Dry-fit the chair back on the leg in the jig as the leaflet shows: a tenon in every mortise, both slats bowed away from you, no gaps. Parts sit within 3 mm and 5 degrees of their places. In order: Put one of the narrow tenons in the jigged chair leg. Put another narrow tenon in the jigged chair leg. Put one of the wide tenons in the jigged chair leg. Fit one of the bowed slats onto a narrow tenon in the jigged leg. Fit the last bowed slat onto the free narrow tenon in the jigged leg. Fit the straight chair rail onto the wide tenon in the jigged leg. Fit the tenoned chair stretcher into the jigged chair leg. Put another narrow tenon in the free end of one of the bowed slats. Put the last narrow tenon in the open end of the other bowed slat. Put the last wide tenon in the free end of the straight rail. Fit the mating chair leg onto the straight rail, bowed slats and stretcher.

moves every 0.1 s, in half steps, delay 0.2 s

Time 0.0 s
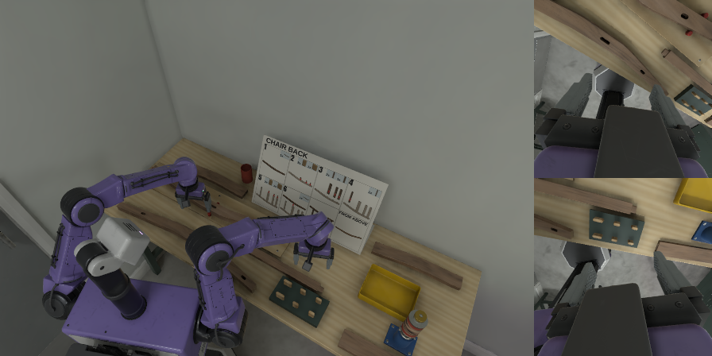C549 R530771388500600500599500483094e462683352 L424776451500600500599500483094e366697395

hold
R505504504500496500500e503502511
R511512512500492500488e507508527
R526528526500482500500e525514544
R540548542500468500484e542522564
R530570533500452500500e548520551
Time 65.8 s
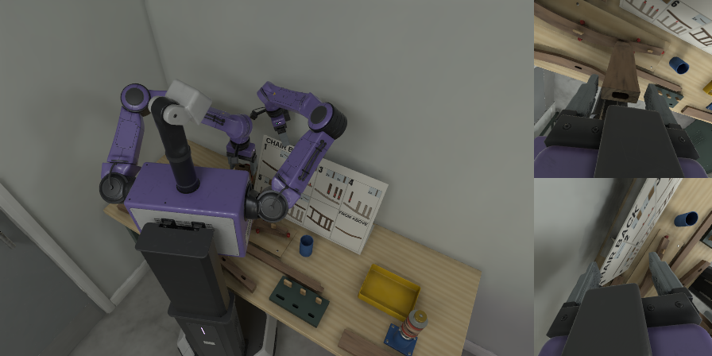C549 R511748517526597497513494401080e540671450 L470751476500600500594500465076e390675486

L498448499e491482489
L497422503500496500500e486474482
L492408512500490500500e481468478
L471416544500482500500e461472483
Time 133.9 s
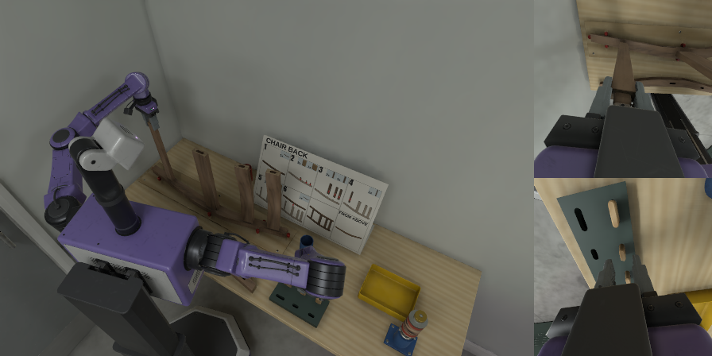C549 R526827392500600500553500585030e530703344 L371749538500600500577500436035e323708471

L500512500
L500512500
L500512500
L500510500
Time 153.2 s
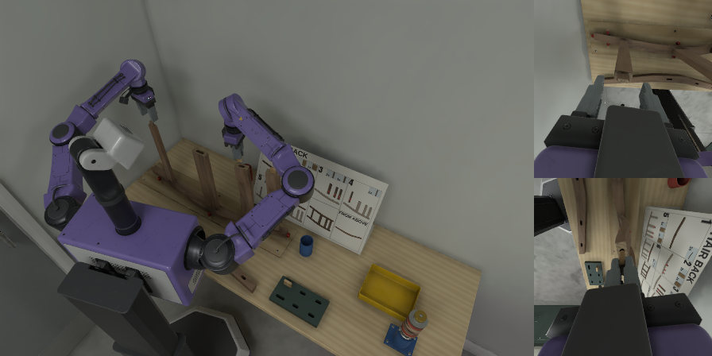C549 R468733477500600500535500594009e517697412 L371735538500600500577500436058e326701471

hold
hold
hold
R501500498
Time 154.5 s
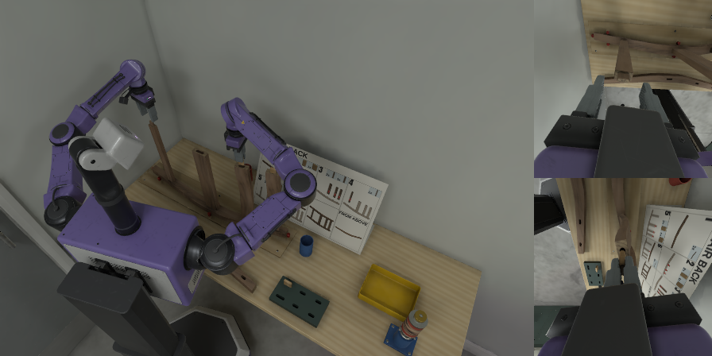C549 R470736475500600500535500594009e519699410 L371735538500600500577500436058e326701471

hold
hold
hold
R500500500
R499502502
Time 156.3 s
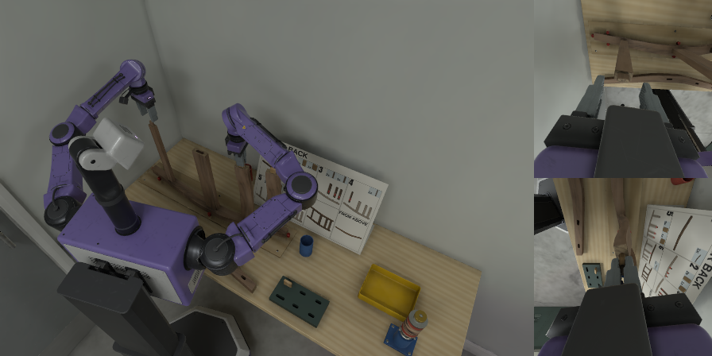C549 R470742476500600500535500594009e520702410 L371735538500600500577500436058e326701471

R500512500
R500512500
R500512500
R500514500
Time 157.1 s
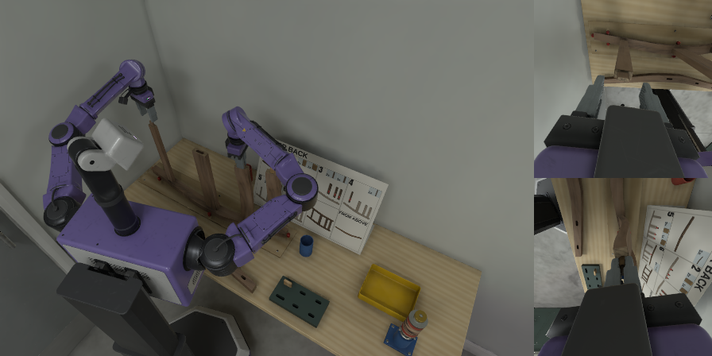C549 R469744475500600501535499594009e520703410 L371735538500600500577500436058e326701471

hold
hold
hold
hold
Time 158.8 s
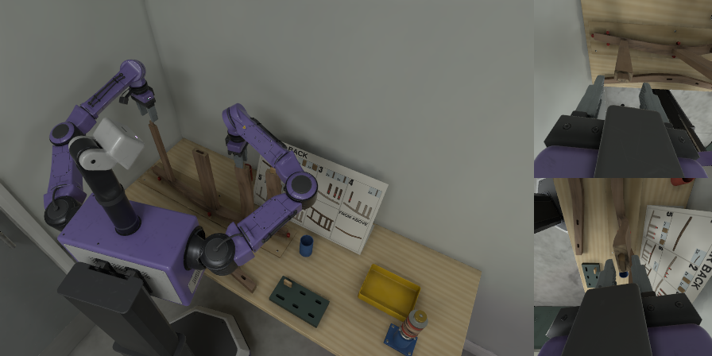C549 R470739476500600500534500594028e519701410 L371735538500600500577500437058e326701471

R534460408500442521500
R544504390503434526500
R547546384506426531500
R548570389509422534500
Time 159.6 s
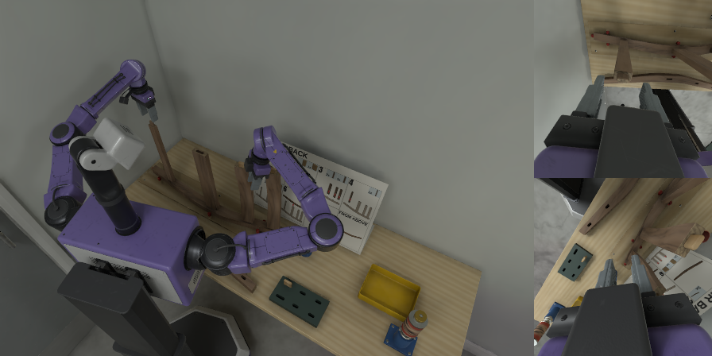C549 R483745445471596498459489591028e535711372 L371735539500600500577500436058e326701471

R548590412531412517500
R549590416533414509504
R550592420535412502500
R551596421535410495497
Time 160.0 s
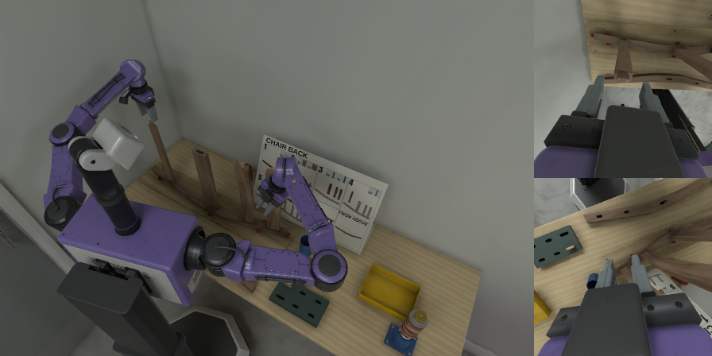C549 R491760429461592498423469555032e533717350 L371735538500600500577500436058e326701471

R551600423533408486500e467500418
R550604427533408480500e466490428
R549608431530408475508e467484439
R547614436527408472500e472482451
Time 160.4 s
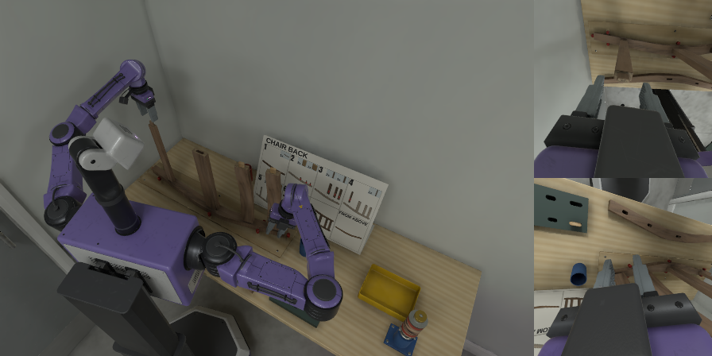C549 R500778416468595497405468501030e527718334 L371735538500600500577500437058e326701471

R543618444521410471500
R541622451517414469500
R534628460512418472500
R528632466510424474500
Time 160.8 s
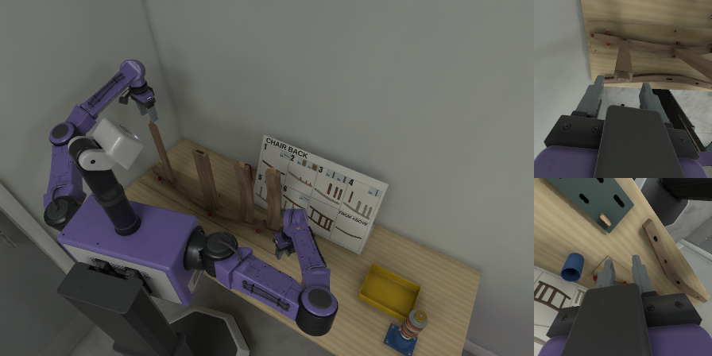C549 R508798406485599498416487448030e524715328 L371735538500600500577500437058e326701471

R519628478507436481500
R512614487504452487500
R505582495502470492500
R502550499
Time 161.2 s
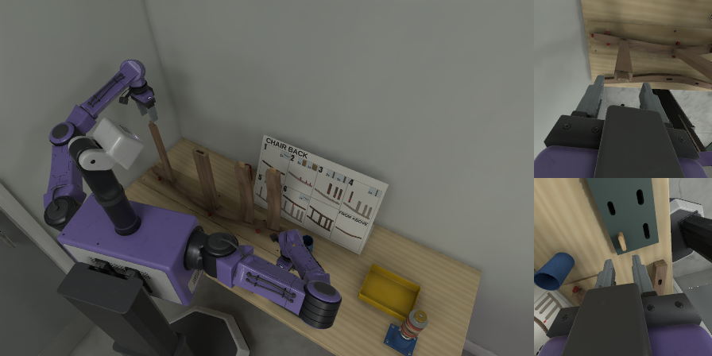C549 R512820401498600499442498418030e527716335 L371735538500600500577500436058e326701471

R500522500
hold
hold
hold
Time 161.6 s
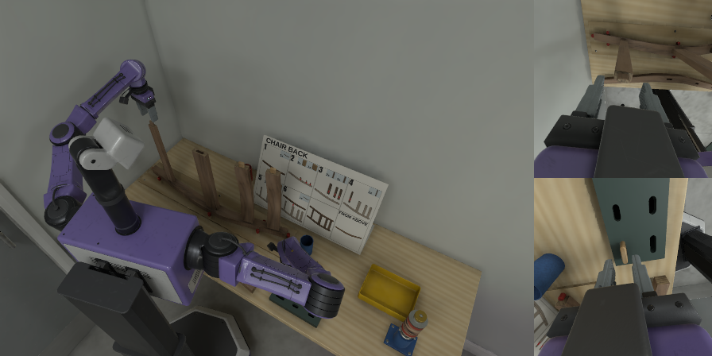C549 R512827401500600500447500415030e529718339 L371735538500600500577500436058e326701471

hold
hold
hold
R499500502
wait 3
R498516499
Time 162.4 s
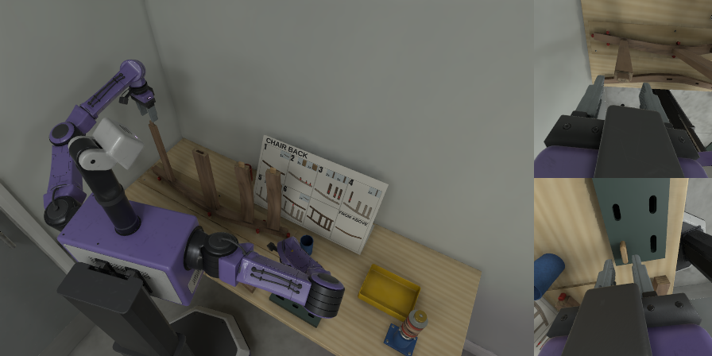C549 R512827401500600500447500415030e529718339 L371735538500600500577500436058e326701471

R497534497
R497542497
R499542498500502500500
R501538498
R500534500
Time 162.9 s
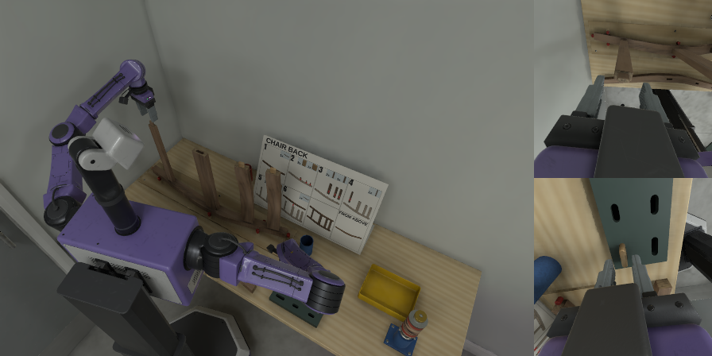C549 R512832401500600500447500415030e531720344 L371735538500600500577500436058e326701471

R498524499
hold
hold
R500500500
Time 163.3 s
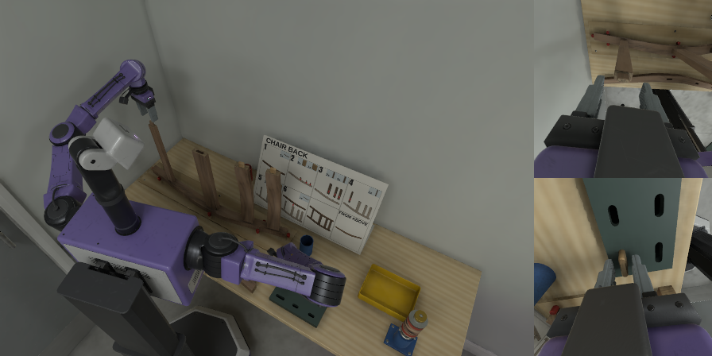C549 R512838401500600500446500416030e532721347 L371735538500600500577500436058e326701471

R500500500500500500470
hold
hold
hold
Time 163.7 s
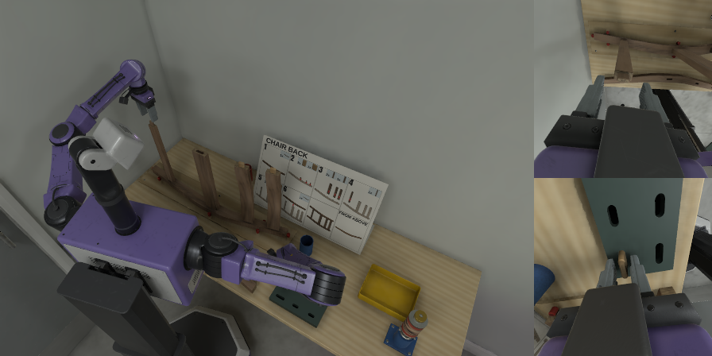C549 R512838401500600500446500416009e532721347 L371735538500600500577500437058e326701471

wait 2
R500492500
R500480500
R500462500
R498444501
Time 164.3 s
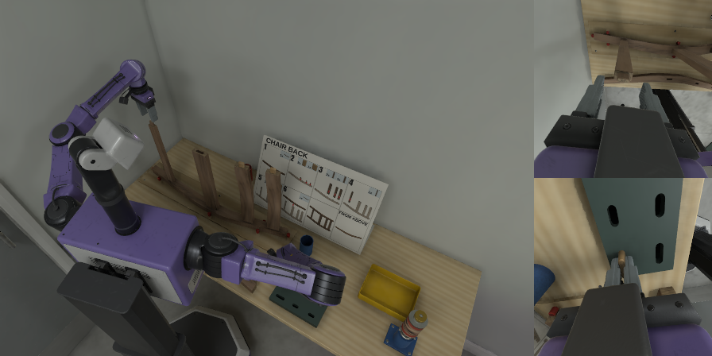C549 R512837401500600500446500416009e532721346 L371735538500600500577500437058e326701471

R477416514498500506500
R454394531497502512500
R431382547495504519500
R415384557493506525500
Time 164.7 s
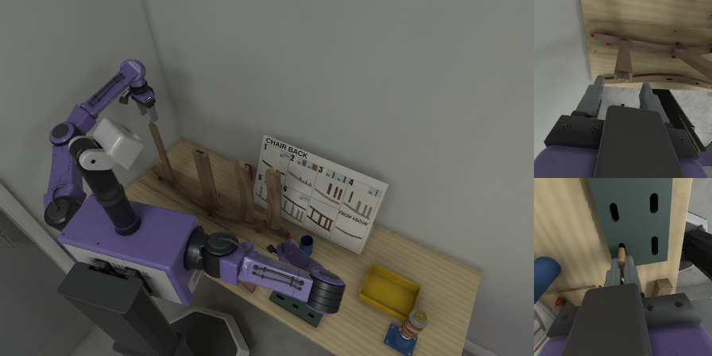C549 R510826402498600500446499416009e529718339 L371735538500600500577500436058e326701471

R405388565491506531500
R398390567490508535500
R396392568490508537500
R396394568492508537500
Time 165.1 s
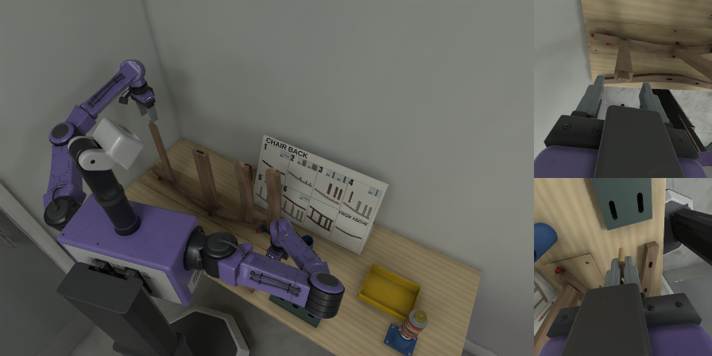C549 R496806412484599496444488418009e531719343 L371735538500600500577500437058e326701471

R395394570492508537500
R397396571493508533500
R398396573492506527500e513492601 Le500500500
R400398576494504521500
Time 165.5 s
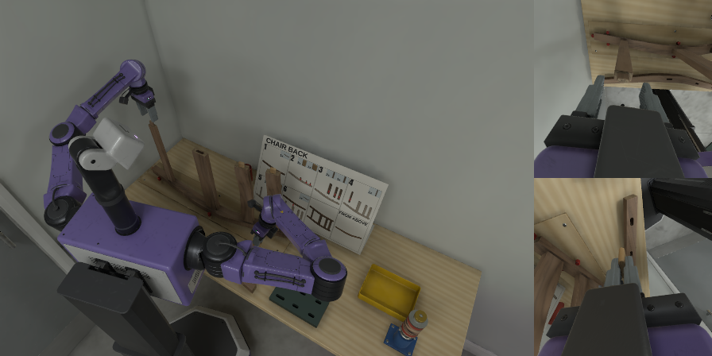C549 R478788424464593493444472422009e534719356 L371735538500600500577500436058e326701471

R400400576
R401400578
R406400582503498497500
R410402583505496489500
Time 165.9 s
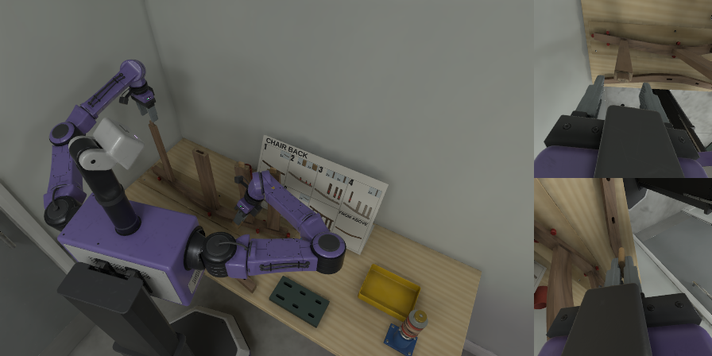C549 R461771437454588491446464424009e535716377 L371735538500600500577500437058e326701471

R415404586506496479500
R419406589508494473500
R423406595509492467500
R430406599512492466500
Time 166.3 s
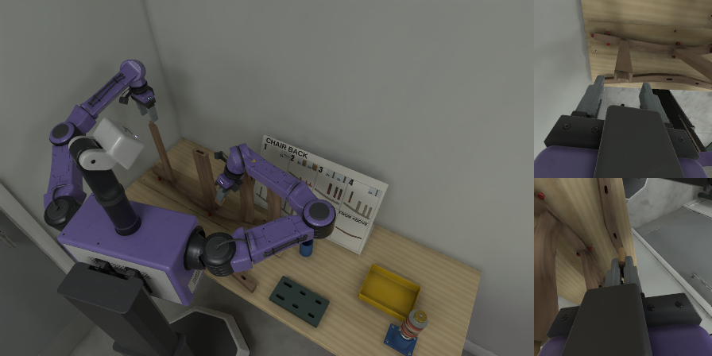C549 R448756449460591491446469422009e530710395 L371735538500600500577500437058e326701471

R439408605512492464500
R449412612512492466500
R461420622509492467500
R470434629508492471500
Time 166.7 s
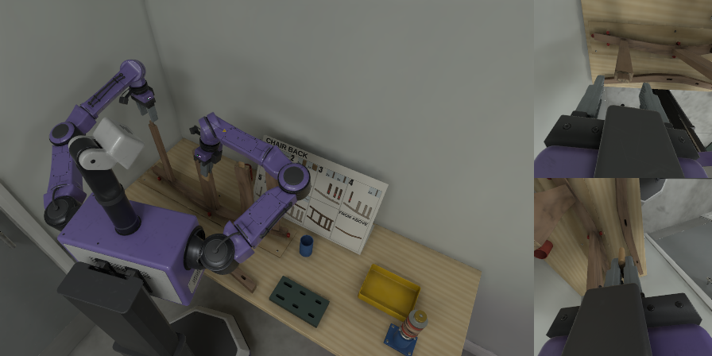C549 R436740466479598495445484418009e512695416 L371735539500600500577500437058e326701471

R479468617508494477500
R485504596506496485500
R493526560507498491500
R500530531
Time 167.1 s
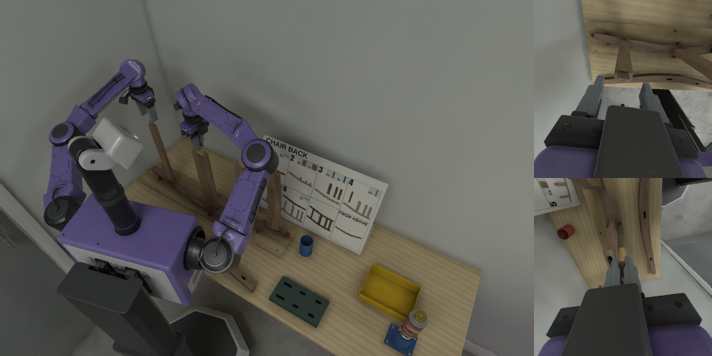C549 R429728489498600498447497415009e484683428 L371735539500600500577500437058e326701471

R504520509
hold
hold
hold
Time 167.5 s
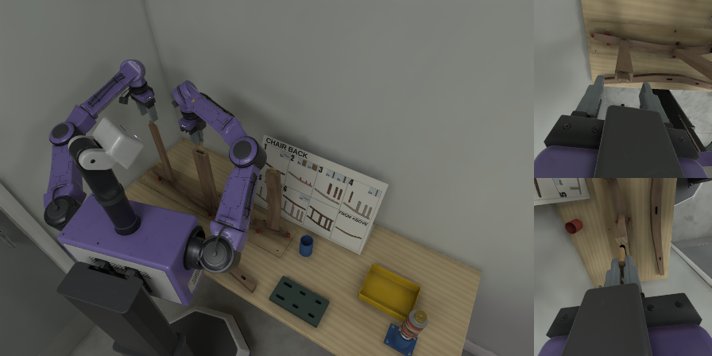C549 R429732495500600500448501415009e482685430 L371735539500600500577500436058e326701471

hold
R493516504
R486526504
R486526504
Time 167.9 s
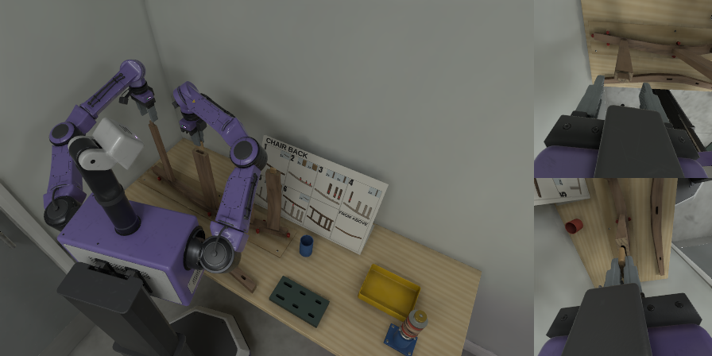C549 R429733495500600501448501415009e482685430 L371735539500600500577500436058e326701471

hold
R498504501
hold
hold
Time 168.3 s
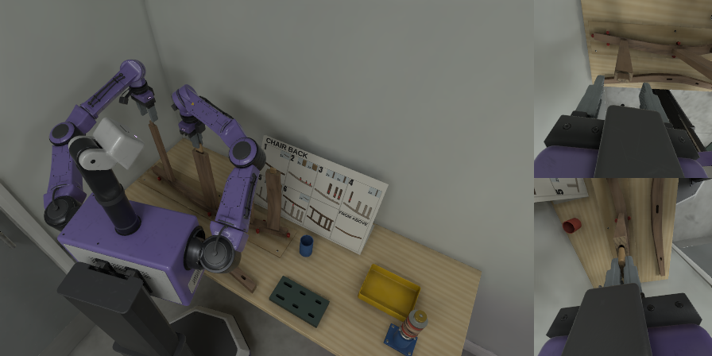C549 R427736496500600500448501415009e481687431 L371735539500600500577500436058e326701471

hold
hold
hold
R502502501
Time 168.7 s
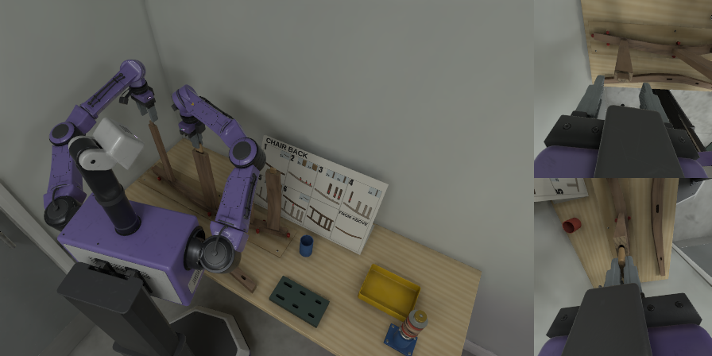C549 R427736496500600501448501415009e481687431 L371735538500600500577500436058e326701471

R502506501
R502510499
R501512498
R500512500
R500512500
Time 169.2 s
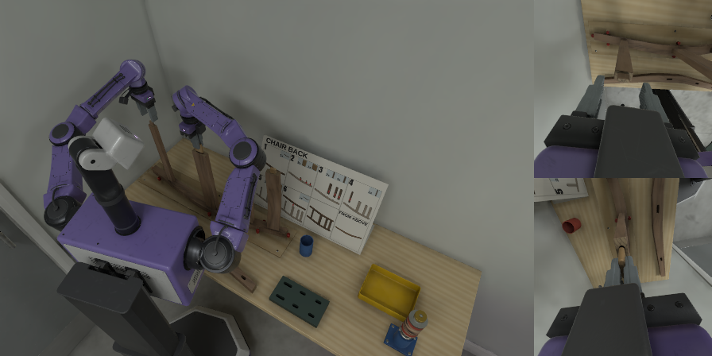C549 R427738496500600500448501415009e481688432 L371735538500600500577500436058e326701471

R500512500
R500514500
R500514500
R500514500
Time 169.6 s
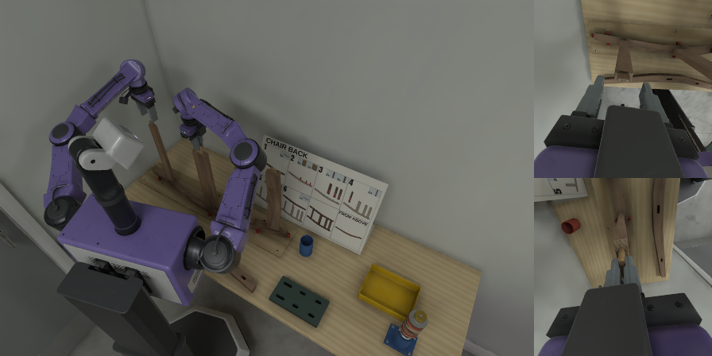C549 R427740496500600501448501415009e482689432 L371735538500600500577500437058e326701471

R501514498
R501512498
R501512498
R500512500
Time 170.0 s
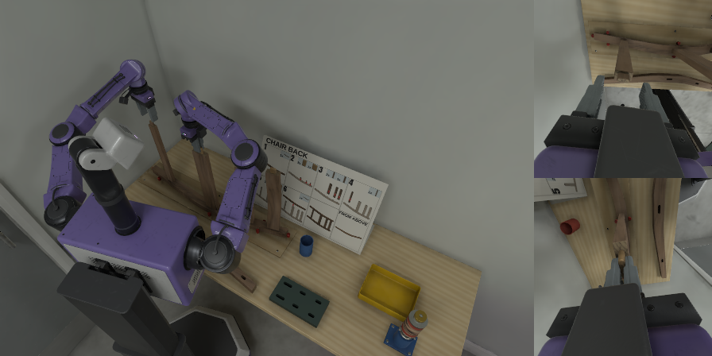C549 R427743496500600500448501415009e482690432 L371735538500600500577500436058e326701471

R500514500
R500514500
R500512500
R500514500
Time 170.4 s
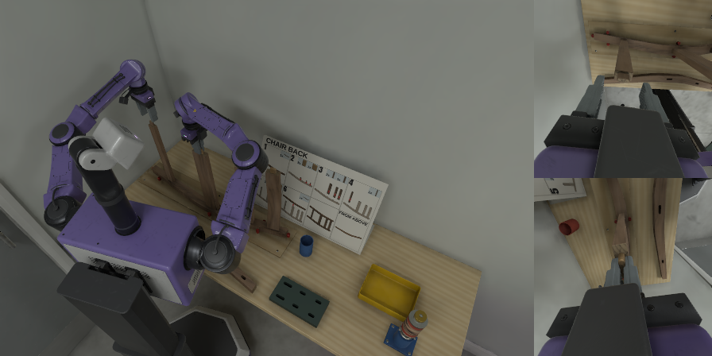C549 R427744496500600501448501415009e482691432 L371735538500600500577500437058e326701471

hold
R501502502
hold
hold
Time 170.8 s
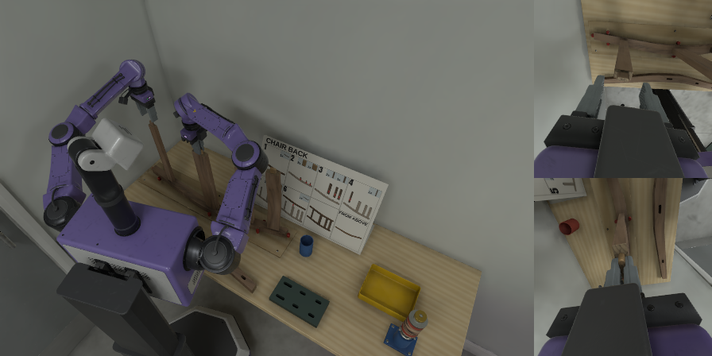C549 R427744496500600501448501415009e482691432 L371735538500600500577500436058e326701471

hold
hold
hold
hold
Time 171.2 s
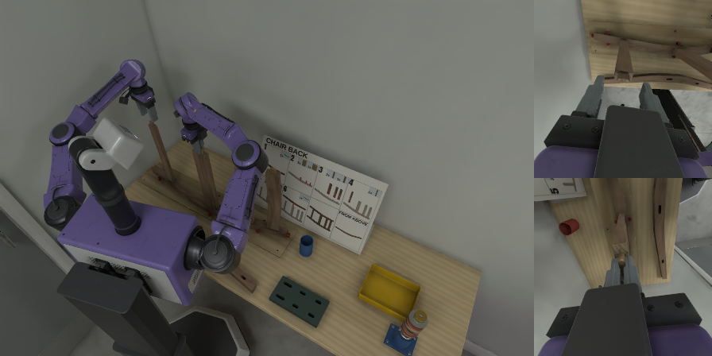C549 R427744496500600501448501415009e482691432 L371735538500600500577500437058e326701471

R500502500500500500519
hold
hold
hold
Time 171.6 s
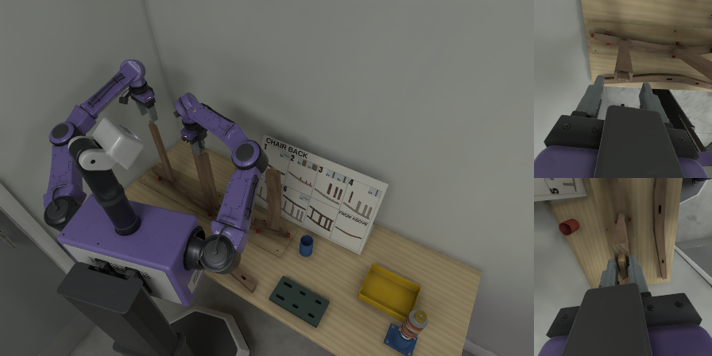C549 R427745496500600501448501415028e482691432 L371735538500600500577500436058e326701471

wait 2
R500498500
R500492500
R500482500
R500464500
R501444496500504500500
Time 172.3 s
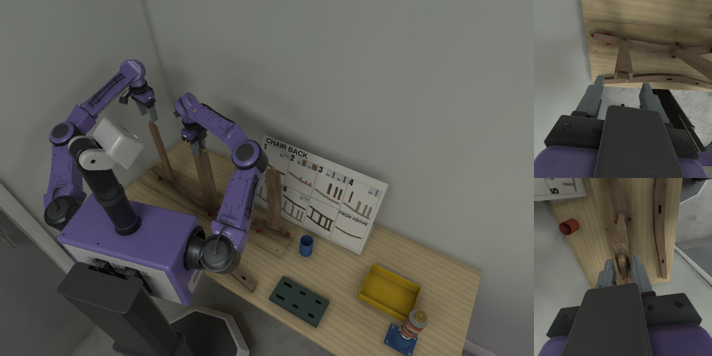C549 R427743496500600501448501415028e482690432 L371735539500600500577500436058e326701471

R504420487505524495500
R508410471513550489500
R515450446524572482500
R521510425531584478500
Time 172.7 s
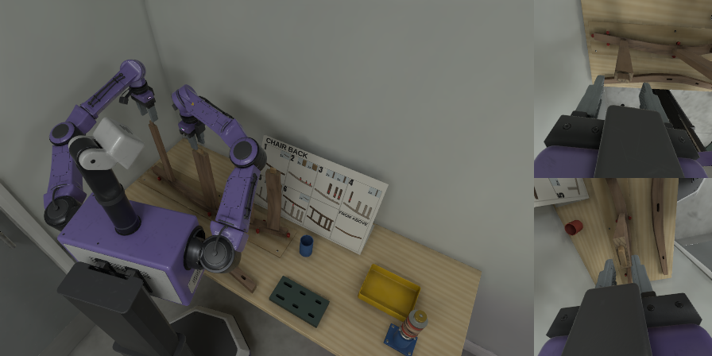C549 R428731494503600503438505422028e482684429 L371735539500600500577500437058e326701471

R524560422540588478500
R525584428545590481503
R522592436550592485500
R519594439553592490506
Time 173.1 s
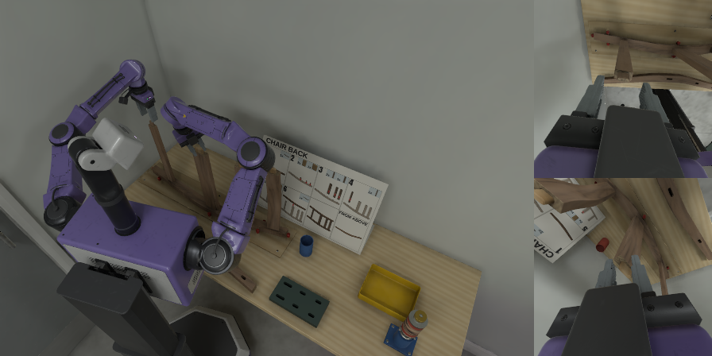C549 R431735483519597517412524459028e488680425 L371735538500600500577500436058e326701471

R514594442555592497500
R511598441557592504507e488540528
R506598443556590514500
R503602445552588521506
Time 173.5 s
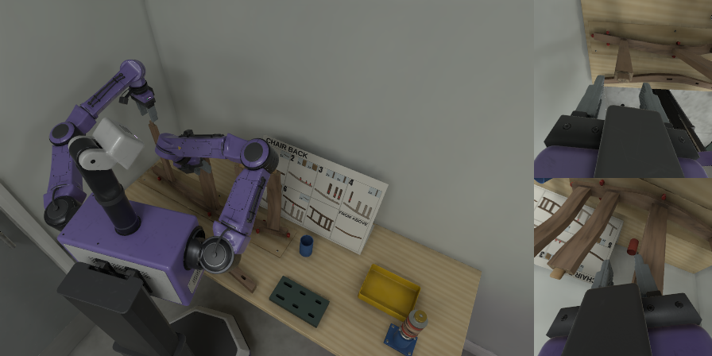C549 R434753472539586532409531527044e489684427 L371735538500600500577500437058e326701471

R494606448545586531500
R487612451539586540507
R475616456530586548500
R463618461520586554506
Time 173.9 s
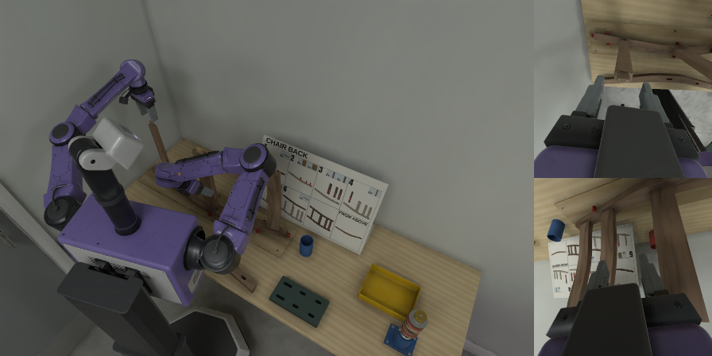C549 R434772463543583535434503575057e488698433 L371735538500600500577500436058e326701471

R450616469511586557500
R439614481502584559506
R427612492494582557500
R421610500487580553500
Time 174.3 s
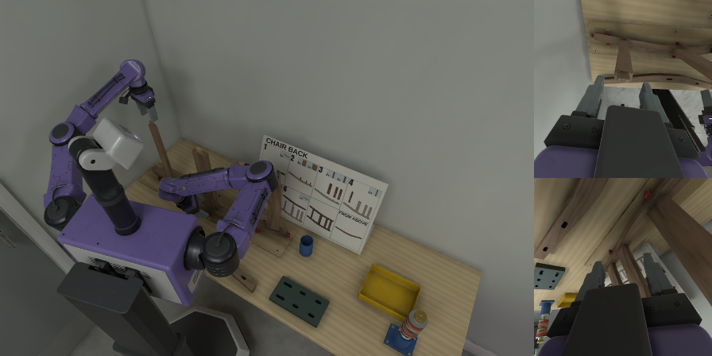C549 R426792457529593523482481597069e491722434 L371735538500600500577500436058e326701471

R419612506483578547500
R423612507482574541500
R440612506485562531500
R459602505490548522504
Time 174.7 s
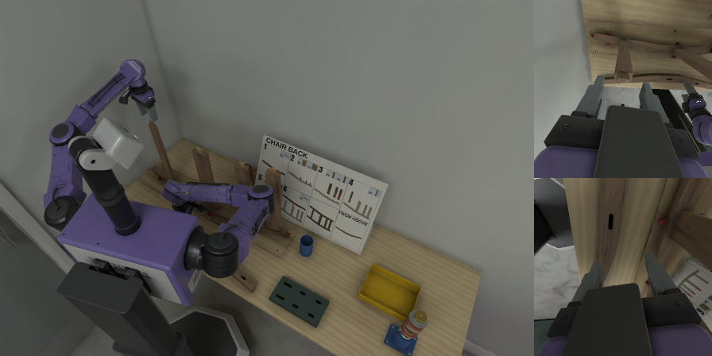C549 R414809457511599508527490596069e489740431 L371735538500600500577500437058e326701471

R479578502494528513500
R491548502498512506497
R496522501
hold
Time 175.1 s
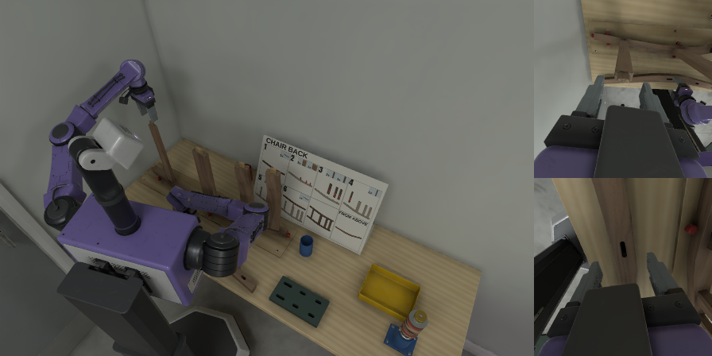C549 R407826458500600499553500585070e483758424 L371735538500600500577500437058e326701471

R499502502500500500500
hold
hold
hold
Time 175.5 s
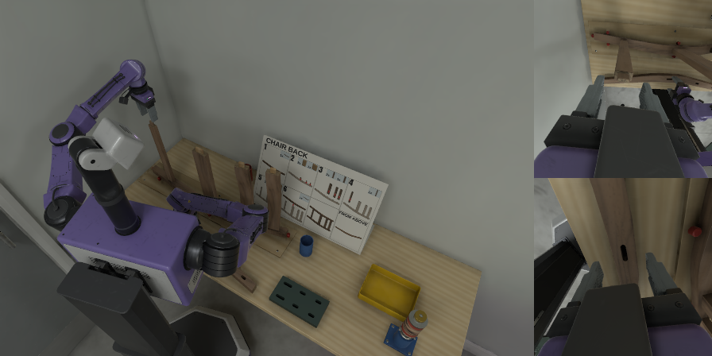C549 R407827458500600500553500585070e482758424 L371735538500600500577500436058e326701471

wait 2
R500522500
R500546500
R500556500
R500552500502500501500
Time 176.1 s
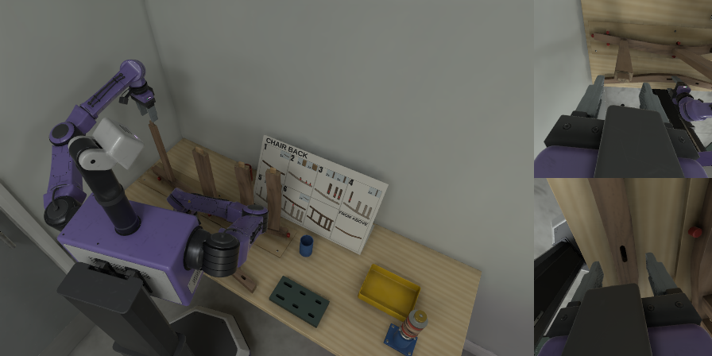C549 R407829458500600499553500585070e482758424 L371735538500600500577500436058e326701471

R500546500
R500544500
R500542500
R500538500
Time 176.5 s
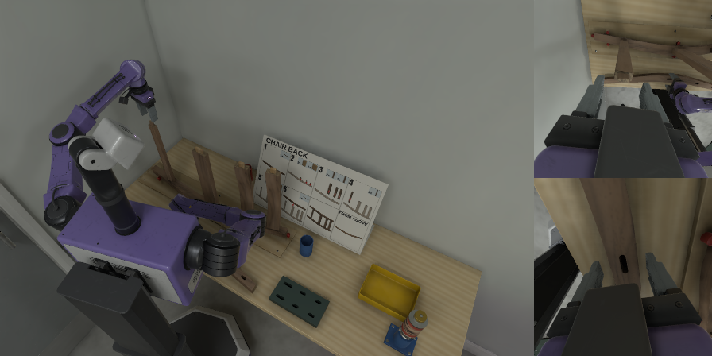C549 R407838458500600500553500585070e480762422 L371735538500600500577500437058e326701471

R500528500
hold
hold
hold
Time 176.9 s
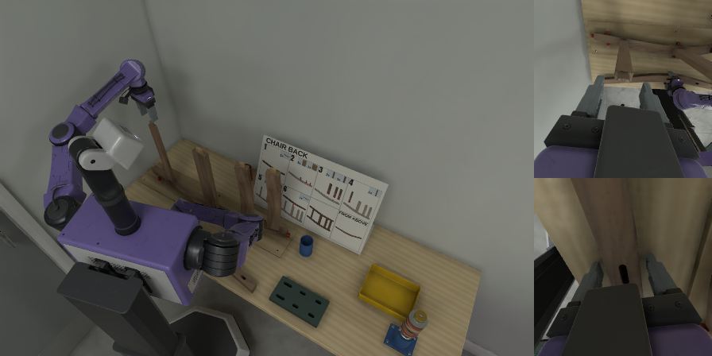C549 R407844458500600500553500585070e478765420 L371735538500600500577500436058e326701471

R501498498500500500460
R501500498500500500460
R500500500500500500460
R500500500500500500490
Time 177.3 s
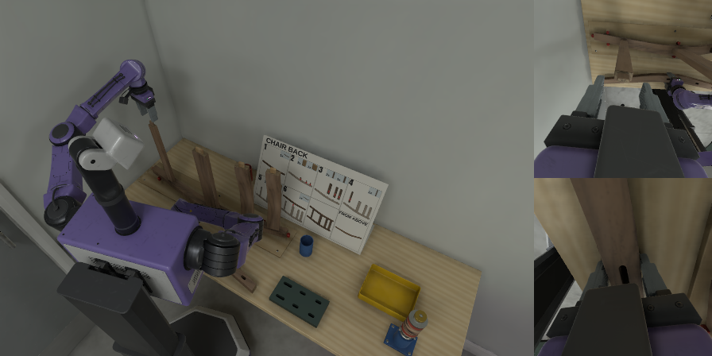C549 R407844458500600500553500585048e478765420 L371735538500600500577500436058e326701471

R500500500500500500490
R500500500500500500490
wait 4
R500490500
R500476500
R500446500
R498416499
R500392500
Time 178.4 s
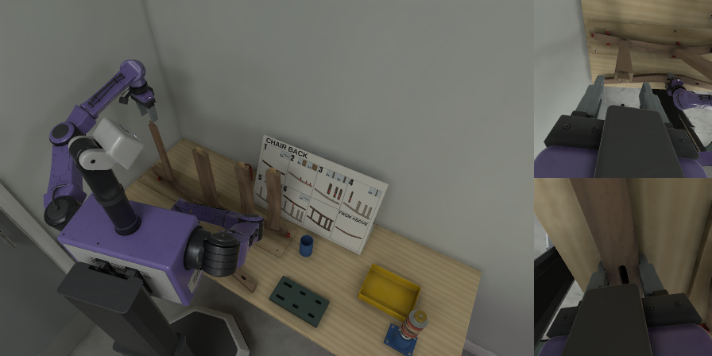C549 R407842458501600500553500585048e478764421 L371735539500600500577500437058e326701471

R500382500
R500376500
R500376500
R498376499
